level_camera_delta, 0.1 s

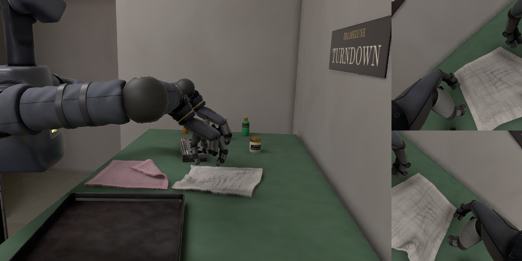R 40 307 990, 4 100 -1, 99 -4 -16, 47, tips 15 16 125, 24 78 125, 6 77 126, -10 40 66, -21 39 59. L 71 307 1185, 4 100 0, -99 4 15, 46, tips 15 -16 124, 24 -77 125, 6 -78 125, -9 -40 66, -21 -39 60. Base. Camera 404, 0 21 98, 100 -1 0

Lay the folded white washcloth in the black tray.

R506519502500506500499t500501500i500499500m500500500r500500500l500500500 L514520498499506500499t500500500i500500500m500500500l500500500 B500500500
